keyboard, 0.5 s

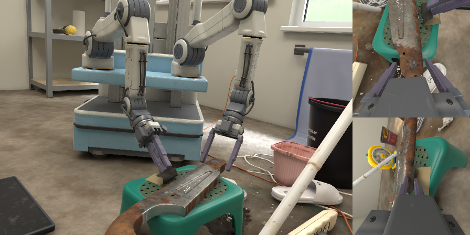R -4 333 757, 48 54 -69, -49 82 30, 16. L 156 347 851, -33 82 -47, -83 0 56, 80. Camera 512, 2 24 97, 100 -9 0

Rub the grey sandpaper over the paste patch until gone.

R> a23 r73 w35 z44 L> d16 r57 w32
